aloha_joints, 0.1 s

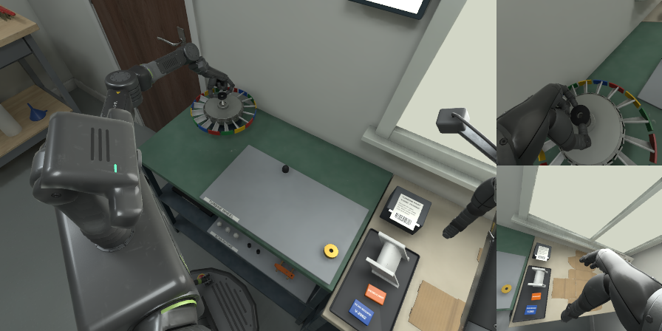R joints 120 45 -71 78 -98 102 -148, 501 -285 541, 0 0 -100, 100 0 0, 96, tips 15 -12 123, 21 106 124, 4 106 125, -13 107 122, -28 104 102. L joints 71 74 -76 50 122 -61 -32, 471 601 140, -7 -30 -95, -100 5 6, 23, tips 18 -21 107, 17 -72 108, 6 -46 63, -10 -43 56, -22 -42 51. Torso joints 341. Base. Camera 101 -289 943, 29 52 -80, 87 -50 -1
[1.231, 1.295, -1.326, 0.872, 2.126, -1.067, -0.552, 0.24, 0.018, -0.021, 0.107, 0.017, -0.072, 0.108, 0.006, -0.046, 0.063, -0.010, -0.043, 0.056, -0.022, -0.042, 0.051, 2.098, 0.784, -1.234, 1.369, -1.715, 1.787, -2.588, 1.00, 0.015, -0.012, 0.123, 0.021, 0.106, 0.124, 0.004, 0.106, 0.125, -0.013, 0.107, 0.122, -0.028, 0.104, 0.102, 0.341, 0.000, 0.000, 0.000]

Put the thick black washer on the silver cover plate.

[1.240, 1.271, -1.328, 0.831, 2.116, -1.101, -0.550, 0.08, 0.018, -0.028, 0.105, 0.017, -0.067, 0.106, 0.006, -0.046, 0.063, -0.010, -0.043, 0.056, -0.022, -0.042, 0.051, 2.098, 0.784, -1.234, 1.370, -1.715, 1.788, -2.588, 1.00, 0.015, -0.012, 0.123, 0.021, 0.106, 0.124, 0.004, 0.106, 0.125, -0.013, 0.107, 0.122, -0.028, 0.104, 0.102, 0.341, 0.000, 0.000, 0.000]
